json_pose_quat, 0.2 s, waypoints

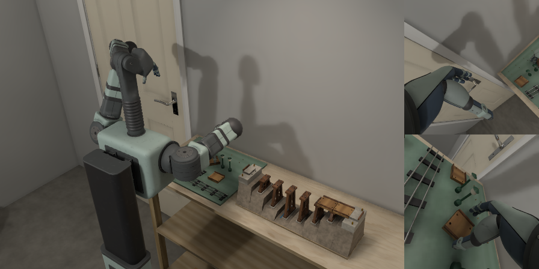R 576 51 893, 0 1 -100, 64 77 1, 72, tips 13 -3 105, 20 82 106, 6 82 106, -8 34 55. L 482 328 1309, 0 0 -100, -100 0 0, 81, tips 13 10 103, 18 -89 104, 3 -89 105, -11 -90 102. Base. Camera -802 -1002 2092, 66 54 -52, 60 -80 -6
{"right": {"position": [0.576, 0.051, 0.893], "rotation": [0.001, -0.340, -0.940, -0.003], "gripper": 0.072, "thumb": [0.013, -0.003, 0.105], "index": [0.020, 0.082, 0.106], "middle": [0.006, 0.082, 0.106], "ring": [-0.008, 0.034, 0.055]}, "left": {"position": [0.482, 0.328, 1.309], "rotation": [0.001, 0.707, -0.707, 0.000], "gripper": 0.081, "thumb": [0.013, 0.010, 0.103], "index": [0.018, -0.089, 0.104], "middle": [0.003, -0.089, 0.105], "ring": [-0.011, -0.090, 0.102]}, "base": [0.000, 0.000, 0.000]}

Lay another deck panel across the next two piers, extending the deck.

{"right": {"position": [0.576, 0.051, 0.883], "gripper": 0.065, "thumb": [0.013, 0.002, 0.105], "index": [0.020, 0.079, 0.106], "middle": [0.006, 0.078, 0.106], "ring": [-0.008, 0.033, 0.055]}}
